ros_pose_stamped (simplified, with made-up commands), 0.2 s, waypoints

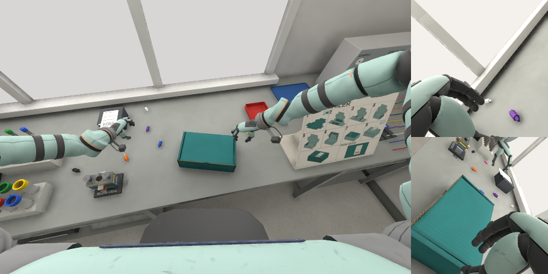R 433 -161 150, 0 0 -100, 30 95 0, 30, tips 13 19 104, 18 60 106, 3 61 106. L 506 325 126, 35 -9 -93, -93 13 -36, 47, tips 13 -9 104, 18 -69 105, 4 -69 105. Base. Head -1 55. Camera 69 -1 696, 57 -2 -82, -3 -100 0
right_pose: {position: {x: 0.4333, y: -0.1609, z: 0.1499}, orientation: {x: -0.152, y: -0.988, z: 0.001, w: 0.001}}
right_gripper: {position: 0.0296}
right_thumb: {thumb_x: 0.0126, thumb_y: 0.0185, thumb_z: 0.1044}
right_index: {index_x: 0.0178, index_y: 0.0603, index_z: 0.1056}
right_middle: {middle_x: 0.0031, middle_y: 0.0611, middle_z: 0.1055}
left_pose: {position: {x: 0.5065, y: 0.3248, z: 0.1261}, orientation: {x: -0.642, y: 0.744, z: -0.151, w: 0.102}}
left_gripper: {position: 0.0474}
left_thumb: {thumb_x: 0.0125, thumb_y: -0.0094, thumb_z: 0.1041}
left_index: {index_x: 0.0177, index_y: -0.0695, index_z: 0.1049}
left_middle: {middle_x: 0.0036, middle_y: -0.0693, middle_z: 0.1051}
base: {forward: 0.0000, left: 0.0000, turn_left: 0.000}
head: {pan: -0.026, tilt: 0.956}

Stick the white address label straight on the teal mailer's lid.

right_pose: {position: {x: 0.4333, y: -0.1612, z: 0.1497}, orientation: {x: -0.152, y: -0.988, z: 0.000, w: 0.002}}
right_gripper: {position: 0.0299}
right_thumb: {thumb_x: 0.0126, thumb_y: 0.0182, thumb_z: 0.1044}
right_index: {index_x: 0.0178, index_y: 0.0606, index_z: 0.1056}
right_middle: {middle_x: 0.0031, middle_y: 0.0612, middle_z: 0.1047}
left_pose: {position: {x: 0.5267, y: 0.3788, z: 0.1261}, orientation: {x: -0.686, y: 0.683, z: -0.156, w: 0.197}}
left_gripper: {position: 0.0472}
left_thumb: {thumb_x: 0.0122, thumb_y: -0.0091, thumb_z: 0.1040}
left_index: {index_x: 0.0177, index_y: -0.0696, index_z: 0.1049}
left_middle: {middle_x: 0.0043, middle_y: -0.0685, middle_z: 0.1056}
